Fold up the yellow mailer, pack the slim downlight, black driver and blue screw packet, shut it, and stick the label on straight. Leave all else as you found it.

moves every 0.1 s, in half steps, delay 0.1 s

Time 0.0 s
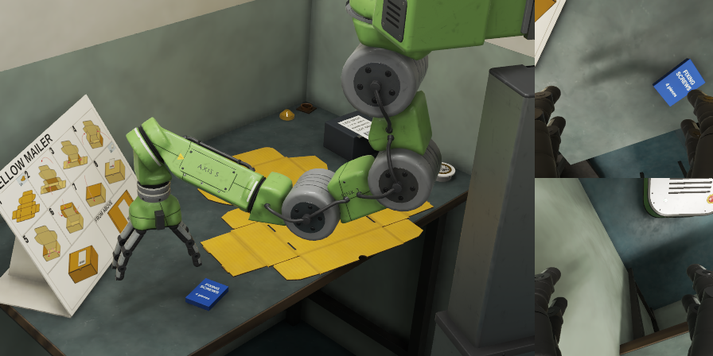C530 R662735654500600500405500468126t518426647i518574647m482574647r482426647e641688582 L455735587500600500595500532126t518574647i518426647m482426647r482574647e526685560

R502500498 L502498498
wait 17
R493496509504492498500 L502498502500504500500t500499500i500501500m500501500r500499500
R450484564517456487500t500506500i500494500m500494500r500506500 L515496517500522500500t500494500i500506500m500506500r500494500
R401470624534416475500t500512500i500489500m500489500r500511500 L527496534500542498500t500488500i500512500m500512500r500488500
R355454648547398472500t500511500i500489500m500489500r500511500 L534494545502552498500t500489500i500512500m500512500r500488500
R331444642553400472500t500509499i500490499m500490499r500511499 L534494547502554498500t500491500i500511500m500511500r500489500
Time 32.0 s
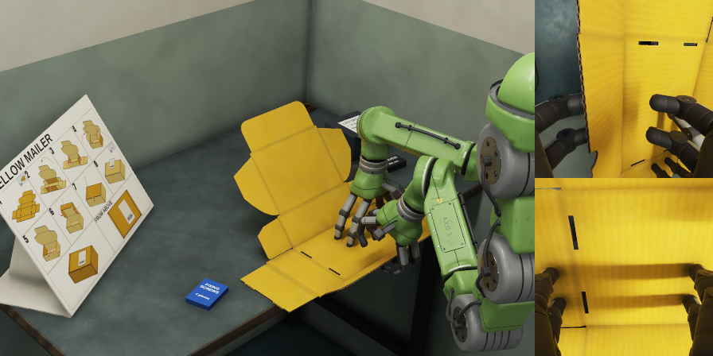C530 R564759658500600500428500430126t519425646i518575646m482574646r482425646e630693618 L565750621471591531437458565049t518531631i518466631m482466632r482531630e597721530

L462474543
L458484545i500505498m500505498
L458498545i500506498
Ri500498501r500503501 L460508543m500505498
Rt500503501 L467516535
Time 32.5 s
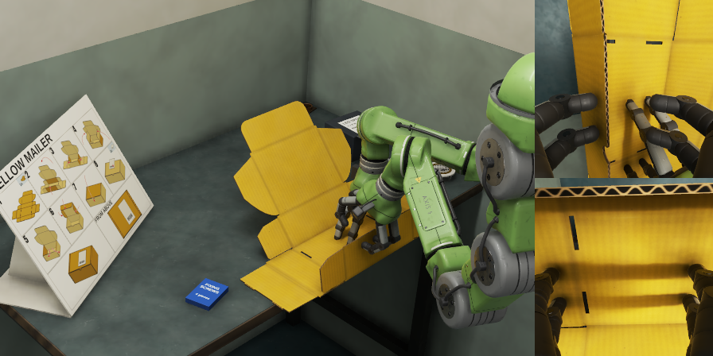C530 R564758658499600500428500431126t518426646i518575647m482574647r482426646e630693618 L555746631471591530437458565047t518531631i518468630m482468630r482531630e593718543

Rm500499500 L474518526m500504499
L494506505i500503500
L513486483m500502500
Ri500497500m500499500 L533480465
L544486454i500501501m500500501
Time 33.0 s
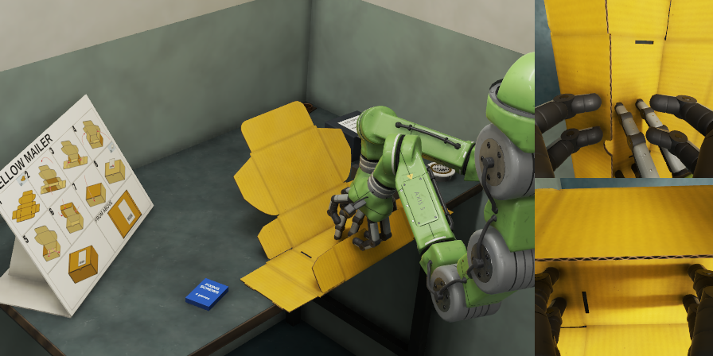C530 R564758658500600500428500430126t519426646i518575647m482574647r482426646e630693618 L553746633471591530437458565044t518531631i518472629m482472629r482531630e591718547

Rt499504502 L548500450i500500501m500499501
Ri500497501 L548512450i500499501m500498501
Rr500503502 L536488455i500498501m500498501
Ri500497502 L519448460498496498500
Rm500498501 L490432457497476486500i500498500
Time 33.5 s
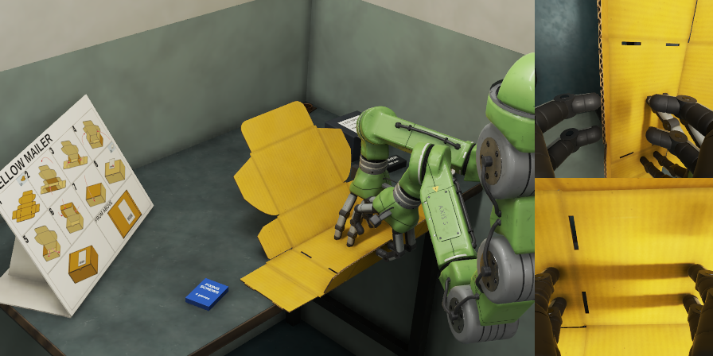C530 R564759658500600501428500431126t519425647i518574646m482574646r482425647e630693618 L564743621470590531437457565045t518531631i518471631m482470630r482531630e596719534

L460444450492452473500m500499500
Rr500504501 L434468450489436465500
Ri500496502 L420488451489432463500
L414500453489432463500
L412502452489432465500
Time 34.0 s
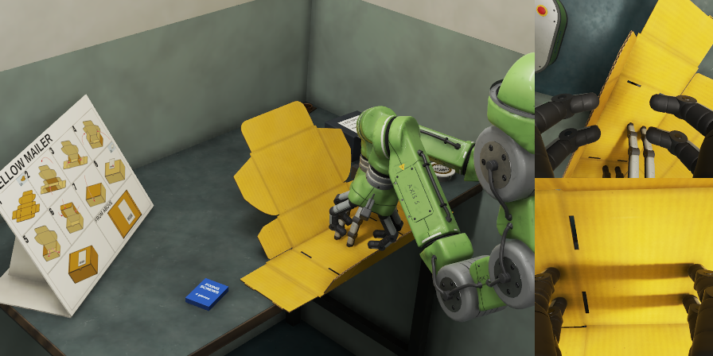C530 R564758658500600501428500430126t518426647i518575646m482574646r482426647e630693618 L551734608485598514406481530046t518531631i518469631m482469631r482531630e592710539

Rt499504501 L411504456491432465500
R504518496 L409510464495432467500
L408518478502432474500
L408524494512432481500
L413530511515432485500
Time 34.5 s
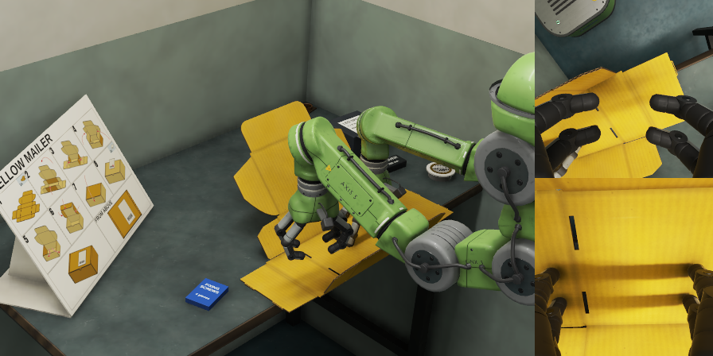C530 R564758658500600500428500431126t518426646i518575647m482574646r482426646e630693618 L528736600508599509405510470046t518531631i518469631m482469631r482531630e578698544

L416536525517432487500
Rt499505502i500495501m500498501 L421538535517448493500
L422538540518470504500
L424534546517488511500
L426532550517496515500
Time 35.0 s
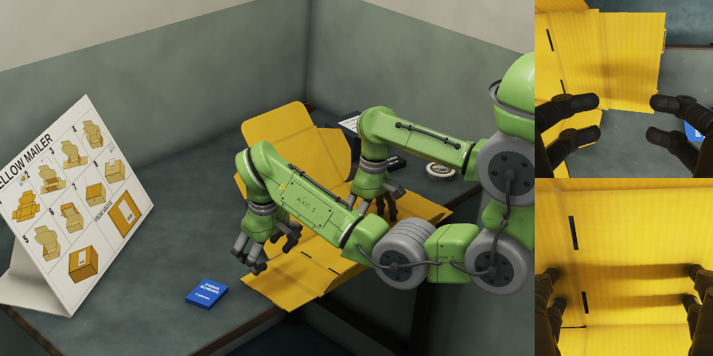C530 R564758658500600500428500431126t518425646i518574646m482574647r482426646e630693618 L506745607508596527428524435046t518531631i518469631m482469631r482531630e565700548

L429528558515500517500
L434526565511500515500
Rt500505502i500495502 L440522571507500511500
L447522576
Rt500506502 L479526579
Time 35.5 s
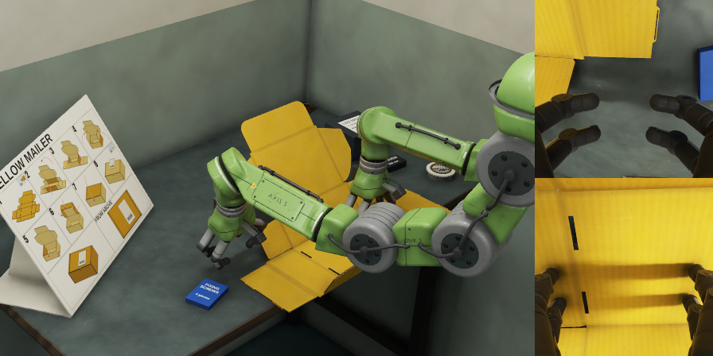C530 R564758658500600501428500431126t518425646i518574646m482574647r482426646e630693618 L488752623500593536427525437046t518531631i518469631m482469631r482531630e553697556

Ri500495503r500505502 L518530576
L530524553
L520510524
hold
hold
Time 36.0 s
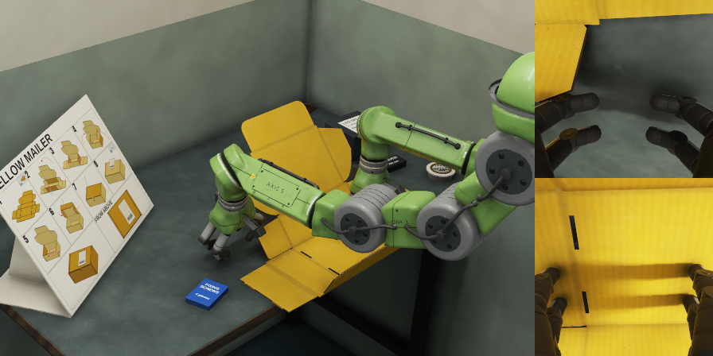C530 R564758658500600500428500430126t519426646i518574647m482574647r482426647e630693618 L490757635499593536426524437046t518531631i518469631m482470631r482531630e550693564

Rm500497501 L502500504500502502500
hold
L512500495m500499500
Rm500498501 L538500477496500498500
Ri500495501 L562500459492500495500
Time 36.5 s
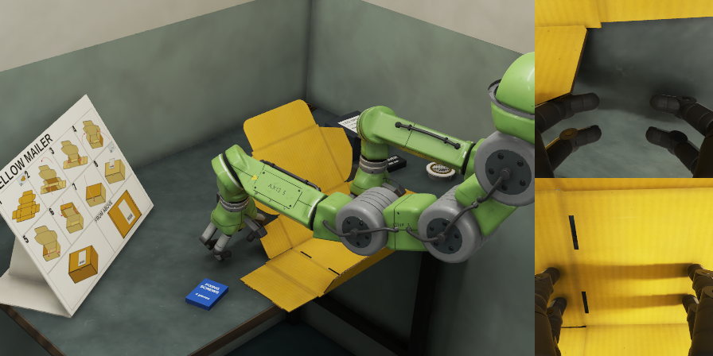C530 R564758658500600500428500430126t519426646i518574647m482574647r482426646e630693618 L491756634499593536426524437046t518531631i518470630m482469631r482531630e551694564

L575506444491502493500
L577504438493502491500
Rt499506503 L575500438493502487500i500499501
L574498452496504482500
Ri500495502 L575498488502506472500
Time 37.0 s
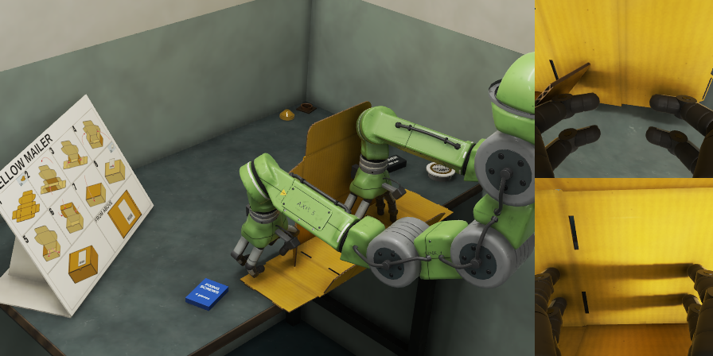C530 R564758658500600501428500430126t518426647i518574646m482574647r482426647e630693618 L509756620507595531428526436046t518531631i518470631m482469631r482531630e564703553

L573500520505506466500i500499500
Rr500505502 L562500531500504472500
Rt500506502 L548498528496502480500
L538500525493500485500
L533500511490500495500
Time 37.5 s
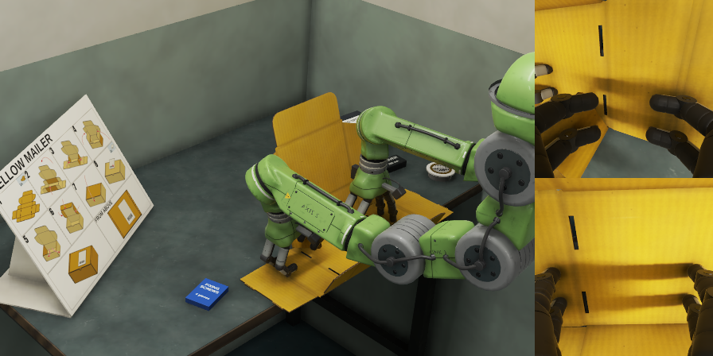C530 R564758658500600501428500430126t518426647i518574646m482574647r482426647e630693618 L525756624528591531434542438047t518531631i518469631m482469631r482531630e566701553

Rt499506501 L540500477485500509500
Ri500495503 L540496457476500522500
L525488466467500535500
Rm500497501 L507484487458502543500
Rt500505502i500494502 L500484496454500544500i500501500
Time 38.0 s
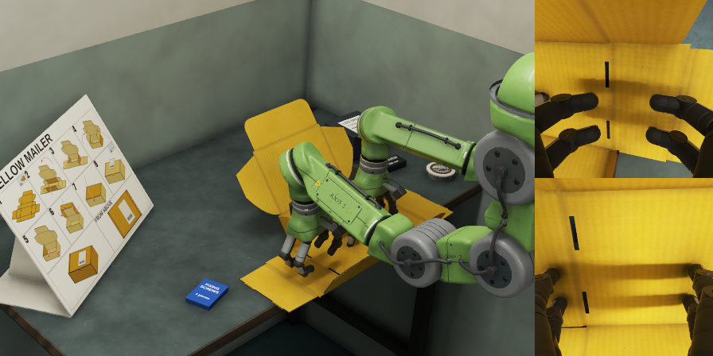C530 R564758658499600500428500430126t518426646i518574647m482574647r482426647e630693618 L533754618508599508428512431047t518531631i518468631m482469631r482531630e575701554

L489486507461500539500
L469490532478500524500
L449496552
L438498563
L447500554
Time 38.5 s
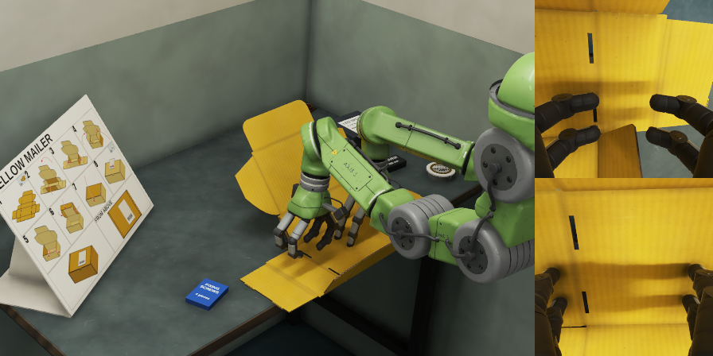C530 R564758658500600500428500430126t518426646i518574647m482574647r482426647e630693618 L525752625490599490429486431046t518531631i518469631m482469631r482531630e573697564

L469498532
hold
hold
hold
hold
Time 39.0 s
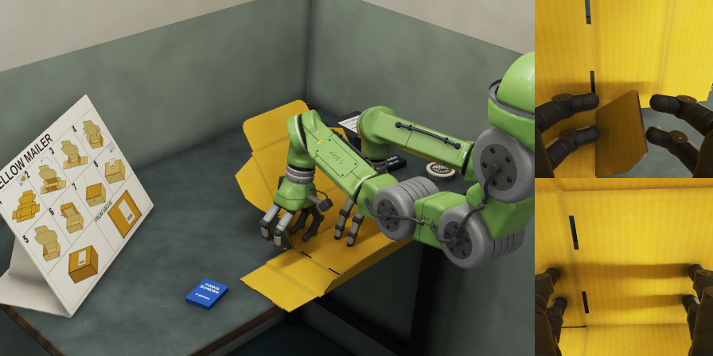C530 R564758658500600500428500430126t518426646i518574647m482574647r482426647e630693618 L519752630490599490429486431046t518531631i518469631m482469631r482531630e568693572

hold
L498504500
Ri500494501 Le496476504
hold
hold
Ri500494502 L506500504i500501500m500501500r500499501
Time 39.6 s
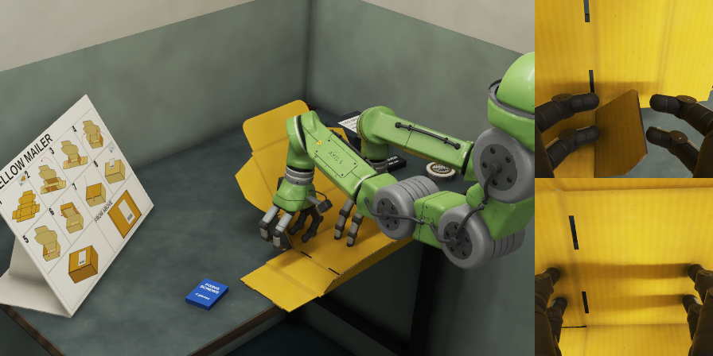C530 R564758658500600501428500430126t518426646i518574646m482574646r482426647e630693618 L519753630490599490429486431046t518531631i518469631m482469631r482531630e568692572

L511500509498500500500t500495500i500507500m500507500r500494501
L515500511498500498500t500489499i500512499m500512500r500488500
Ri500494503r500504501 L513500511t500488500i500512500m500512500r500488500
L513500511t500490500i500511500m500511500r500489500
L515500511t500493500i500505500m500505500r500495500
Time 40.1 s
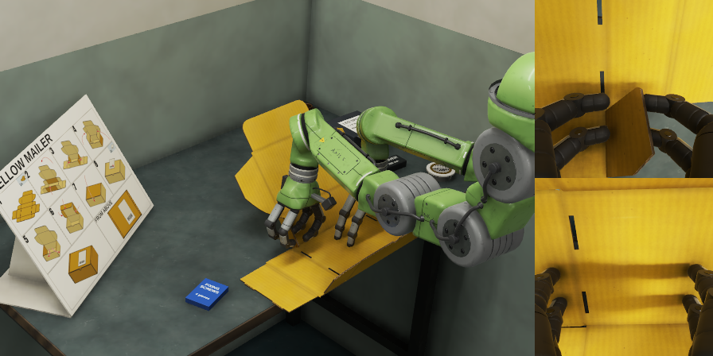C530 R564758658500600501428500430126t518426646i518574646m482574646r482426646e630693618 L522753633491599490429486431021t518519631i518482631m482481631r482518631e568691574

L515500511498500500500t500503499i500501499m500501499r500499499
L513502511498500498500t500504498i500505497m500505497r500494497
L507500507t500498495i500513492m500513492r500487492
Rr500504502 L504500502t500486492i500523486m500523486r500477486
Lt500486493i500520488m500520488r500479487
